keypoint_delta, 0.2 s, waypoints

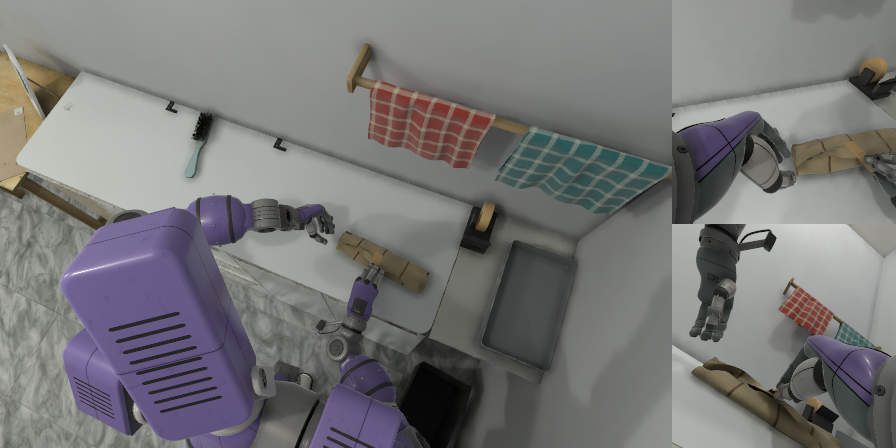R 2 1119 303, 36 45 82, 19 -89 41, 0, tips 14 39 126, 17 50 125, 4 46 125, -13 47 122. L -117 1098 393, 37 84 -39, -39 -24 -89, 20, tips 15 -29 124, 21 -64 125, 4 -64 126, -13 -65 122. Base. Camera 1965, -8 93 36, 100 8 0

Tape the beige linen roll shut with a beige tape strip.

R500499498498508497501493504t501494498i504512501m500514501r500512500 L502500500496500496499502504t500501501i500499501m500499499r500500500 B500500500
